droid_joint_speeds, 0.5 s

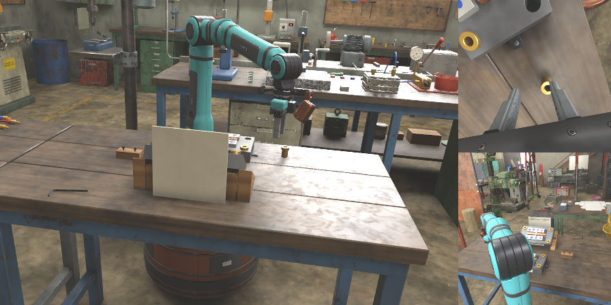R joints -54 -7 107 0 79 -33, 374 421 93, 0 -1 -100, -100 6 0, 45. Base. Camera 1677 691 524, -88 -30 -36, -34 94 5

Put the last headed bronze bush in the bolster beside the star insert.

[-0.06, 0.03, 0.04, 0.00, -0.07, 0.06, 0.59, 0.000, 0.000, 0.000]
